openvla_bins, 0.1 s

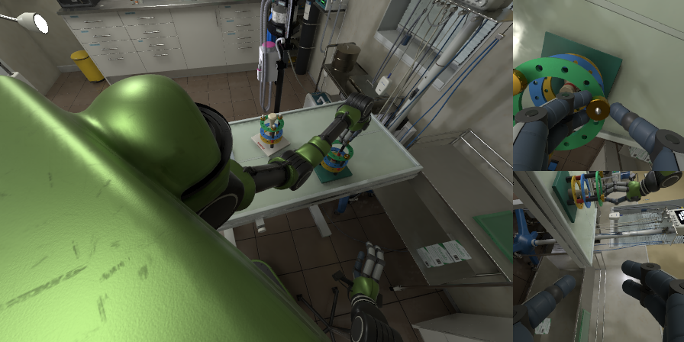R 341 251 570, 46 -64 62, 8 -67 -74, 49, tips 0 -34 145, 12 33 146, -12 33 146. L 424 -141 862, 0 55 84, 87 -41 27, 19, tips 0 20 146, 12 -15 147, -12 -16 147. Base. Head 52 57. Camera 812, 0 -55 -84

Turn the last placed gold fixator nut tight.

128 128 128 128 128 128 100 128 128 128 128 128 128 128 128 128 127 128 128 129 148 161 29 128 123 127 128 130 127 128 127 127 128 128 128 128 128
